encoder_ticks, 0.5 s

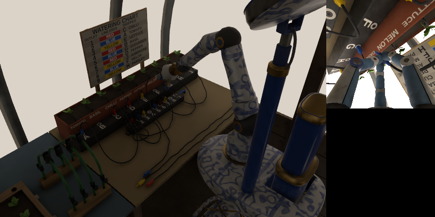R joints 17 24 7 114 21 -8 -42, 652 -115 165, 75 -15 -65, 66 21 72, 1, tips 0 -2 143, 11 4 146, -11 5 145. Torso joints 490. Base. Camera -322 887 1037, 55 -57 -62, -73 -68 -1
2241,2318,2132,3350,2287,1953,1571,1,0,-2,143,11,4,146,-11,5,145,490,0,0,2048

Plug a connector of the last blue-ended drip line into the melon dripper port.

2469,2483,2392,3299,2204,1889,1643,4,0,8,136,-10,-6,132,8,-4,133,489,0,0,2048
